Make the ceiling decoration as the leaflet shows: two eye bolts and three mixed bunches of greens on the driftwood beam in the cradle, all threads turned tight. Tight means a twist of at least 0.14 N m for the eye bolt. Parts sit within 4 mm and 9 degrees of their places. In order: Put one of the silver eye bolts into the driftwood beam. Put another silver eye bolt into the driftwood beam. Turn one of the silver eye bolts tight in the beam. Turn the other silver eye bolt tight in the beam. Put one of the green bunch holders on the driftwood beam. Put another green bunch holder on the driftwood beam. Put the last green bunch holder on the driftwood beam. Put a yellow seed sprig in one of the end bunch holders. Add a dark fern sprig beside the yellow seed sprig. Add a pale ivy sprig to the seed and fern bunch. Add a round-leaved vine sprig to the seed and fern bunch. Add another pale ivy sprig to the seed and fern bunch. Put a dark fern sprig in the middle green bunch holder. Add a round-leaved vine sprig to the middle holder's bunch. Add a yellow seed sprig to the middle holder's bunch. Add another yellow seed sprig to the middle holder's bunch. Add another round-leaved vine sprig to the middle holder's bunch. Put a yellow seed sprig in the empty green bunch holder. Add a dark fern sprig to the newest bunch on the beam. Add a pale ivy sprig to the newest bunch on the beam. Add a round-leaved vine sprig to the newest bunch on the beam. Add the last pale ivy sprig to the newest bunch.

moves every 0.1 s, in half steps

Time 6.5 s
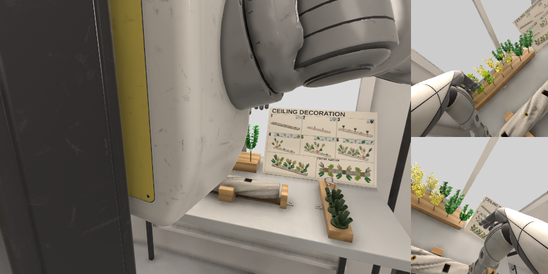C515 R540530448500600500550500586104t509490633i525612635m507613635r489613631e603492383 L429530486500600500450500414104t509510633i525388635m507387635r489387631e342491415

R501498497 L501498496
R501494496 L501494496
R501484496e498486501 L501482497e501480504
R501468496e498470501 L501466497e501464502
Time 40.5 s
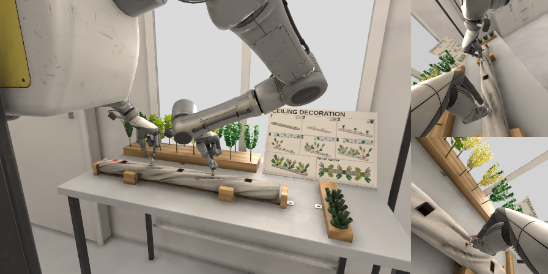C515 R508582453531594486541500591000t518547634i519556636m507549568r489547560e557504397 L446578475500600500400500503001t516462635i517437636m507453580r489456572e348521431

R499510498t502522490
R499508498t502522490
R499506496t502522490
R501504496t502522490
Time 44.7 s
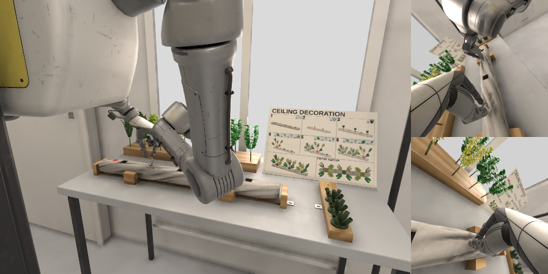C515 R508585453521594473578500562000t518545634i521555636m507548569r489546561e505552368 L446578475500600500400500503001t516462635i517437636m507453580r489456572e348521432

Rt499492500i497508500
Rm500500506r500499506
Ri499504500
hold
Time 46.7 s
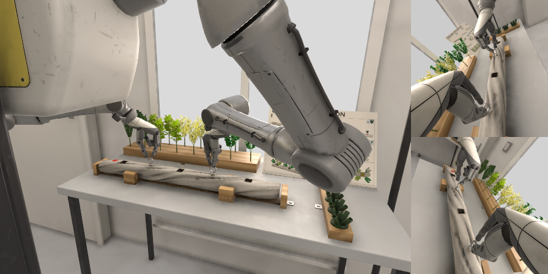C515 R507579453501600500446501584002t516537634i517563635m507547580r489543571e556536352 L447578475500600499404500472001t516462635i517437636m507453580r489456572e347528424

R504498499499396503500 L499498498501478502500
R504496499499398503500e553406585 L497498499503478501500
R502496499499398503500 L497500497502478499500
R500496500499396503500 L499500498500478500500
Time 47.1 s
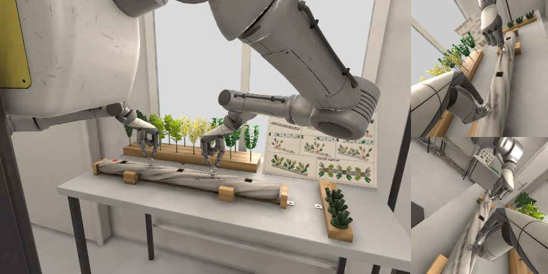C515 R508580452501600500406501535002t516537634i517563635m507547580r489543571e569517368 L446578475500600500409500458001t516462635i517437636m507453580r489456572e348532420

R500494500499394503500 L499498498500478500500
R498494501498396501500 L499498498500478500500
R498496501498398501500 L499500498502480499500
R500512500498428501500 L497516497502486499500
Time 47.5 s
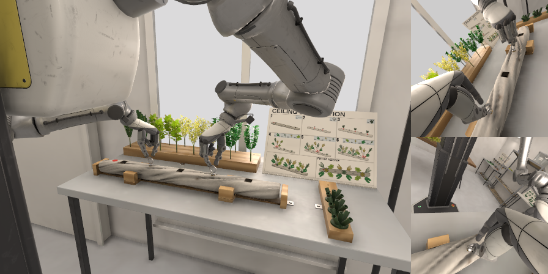C515 R508579453500600501407500462002t516537634i517563635m507547580r489543571e562510387 L447579475500600500417500444001t516462635i517437636m507453580r489456572e350537416

R500530500 L499534496500496500500
R501528497499526498500 L501530496501528502500
R501512497499574498500 L501512497501562502500
R503500497499598498500 L500498500500580500500
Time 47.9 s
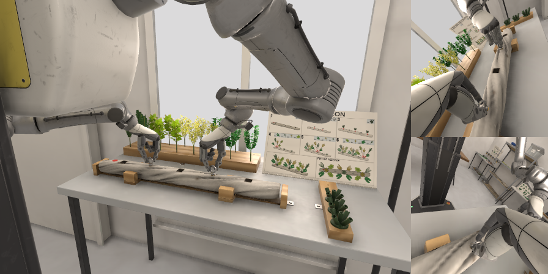C515 R508584453500600500402500482002t516537634i517563635m507547580r489543571e561513385 L447584475499600500405499468001t516462635i517437636m507453580r489456572e349533420

R503498497500604500500 L498496501499586498500
R501498497502604499500 L497496499499586498500e519424578
R499498496503606501500t500501500e509548406 L497494499499586498500
R497498497503604501500 L499494498497586499500
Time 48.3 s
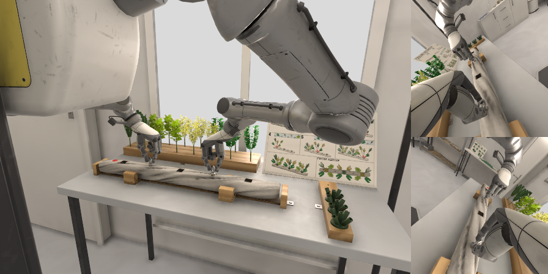C515 R508584453500600499415501553004t516536634i517564635m507547580r489543571e567520366 L446584475500600501404500528002t516463635i517435636m507453580r489456572e351518435

R497498497503604501500i499500500e453590413 L499496498498588501500
R497496499504604499500t500502500 L499496498498588501500
R497498499504604499500t501503500 L499494498498588501500i500501499
R497498499501606497500 L499494498498586501500
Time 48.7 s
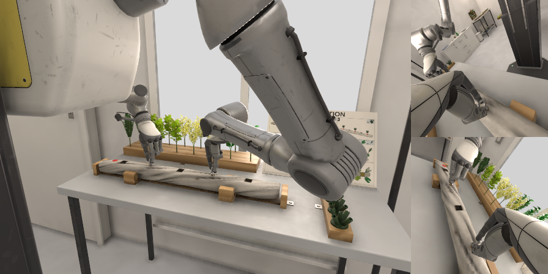C515 R508584453499600499474501596004t516536635i517564636m507547580r489543571e554539350 L447584475500600500439500579003t516463635i517436636m507453580r489456572e366511445

R497498499501606497500 L499496498498586501500
R497498499501606497500t501503499i500499500 L497496499500588500500
R497498499501606497500 L497496499501588502500t500499499i500502500
R497498497499604496500t501504499e389528539 L499496498501586502500
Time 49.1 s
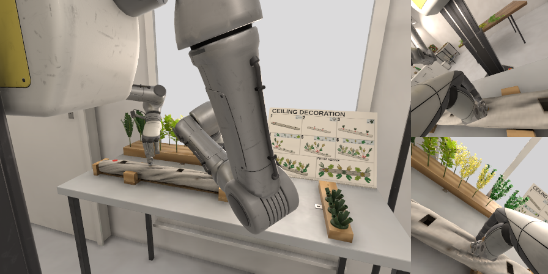C515 R508584453498600500539501592003t516537635i517564636m507547580r489543571e526554347 L446584475501600500489500599003t516463635i517435635m507453580r489456572e383507449

R497496497499602496500e444502564 L499494498501584502500
R498480501501572496500e485490560 L499480498501560502500
R500464500501530496500 L501464497501524502500
R500466500499470498500e528492501 L499468496501468502500
